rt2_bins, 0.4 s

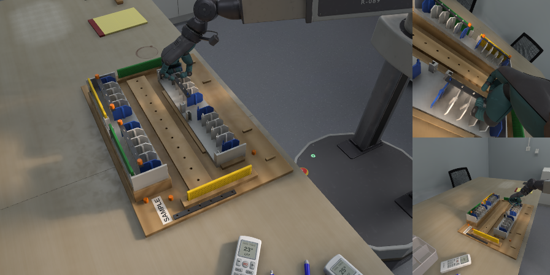R 682 -331 75, 2 6 -100, 100 -8 1, 4, tips 18 31 104, 18 65 105, 7 36 87, -9 31 77, -18 33 69. Base. Camera 1009 524 774, -31 -62 -73, -89 46 -1

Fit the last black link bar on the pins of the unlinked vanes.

0 128 128 135 128 128 128 245 128 128 128 128 128 128 128 128 128 128 128 128 128 128 128 128 128 128
